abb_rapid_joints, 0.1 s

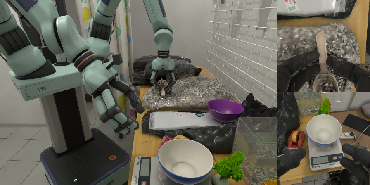R joints -6 39 2 111 35 -3 25, 703 -73 216, 54 34 -77, 53 -85 0, 70, tips 0 -47 177, 15 45 178, -15 45 178. L joints -22 41 -47 127 11 23 6, 440 348 99, -6 5 -100, -74 -67 1, 10, tips 0 16 176, 15 -18 177, -15 -17 178. Torso joints 486. Camera 1035 -335 465, -70 60 -39, 66 75 -5
T_ROB_R: MoveAbsJ [-6.0,38.7,1.7,110.6,35.2,-3.4,25.3], vmax, fine, tool0;
T_ROB_R: g_MoveTo 70.0;
T_ROB_R: Set_thumb [0.0,-47.2,176.5];
T_ROB_R: Set_index [15.2,45.3,178.0];
T_ROB_R: Set_middle [-15.2,45.3,178.0];
T_ROB_L: MoveAbsJ [-22.0,40.9,-46.7,126.6,10.5,23.3,5.8], vmax, fine, tool0;
T_ROB_L: g_MoveTo 10.4;
T_ROB_L: Set_thumb [0.0,15.9,175.5];
T_ROB_L: Set_index [15.2,-17.5,177.1];
T_ROB_L: Set_middle [-15.2,-16.5,178.1];
Set_torso [485.8];

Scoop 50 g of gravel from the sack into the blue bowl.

T_ROB_R: MoveAbsJ [-5.9,38.7,1.7,110.6,35.2,-3.4,25.3], vmax, fine, tool0;
T_ROB_R: g_MoveTo 70.4;
T_ROB_R: Set_thumb [0.0,-47.0,176.5];
T_ROB_R: Set_index [15.2,45.6,178.0];
T_ROB_R: Set_middle [-15.2,45.6,178.0];
T_ROB_L: MoveAbsJ [-24.9,42.4,-47.6,124.9,10.2,25.6,7.5], vmax, fine, tool0;
T_ROB_L: g_MoveTo 0.0;
T_ROB_L: Set_thumb [0.0,-11.4,161.0];
T_ROB_L: Set_index [15.2,4.5,167.8];
T_ROB_L: Set_middle [-15.2,7.6,167.0];
